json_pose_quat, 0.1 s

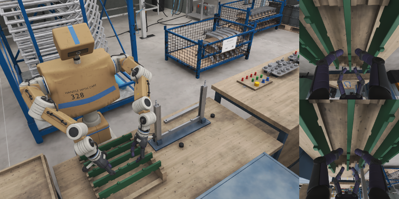R 538 -70 879, 0 38 -93, -100 0 0, 29, tips 0 -24 146, 0 22 147. L 538 66 879, 0 -37 -93, 100 0 0, 30, tips 0 23 146, 0 -23 147. Base. Camera 1254 -240 1779, -71 41 -57, 53 85 -5
{"right": {"position": [0.538, -0.070, 0.879], "rotation": [0.137, -0.695, 0.692, 0.135], "gripper": 0.029, "thumb": [0.000, -0.024, 0.146], "index": [0.000, 0.022, 0.147]}, "left": {"position": [0.538, 0.066, 0.879], "rotation": [0.134, 0.694, 0.694, -0.133], "gripper": 0.030, "thumb": [0.000, 0.023, 0.146], "index": [0.000, -0.023, 0.147]}, "base": [0.000, 0.000, 0.000]}

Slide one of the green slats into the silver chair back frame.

{"right": {"position": [0.538, -0.070, 0.857], "gripper": 0.019, "thumb": [0.000, -0.019, 0.146], "index": [0.000, 0.016, 0.147]}, "left": {"position": [0.538, 0.065, 0.857], "gripper": 0.020, "thumb": [0.000, 0.018, 0.146], "index": [0.000, -0.018, 0.147]}}
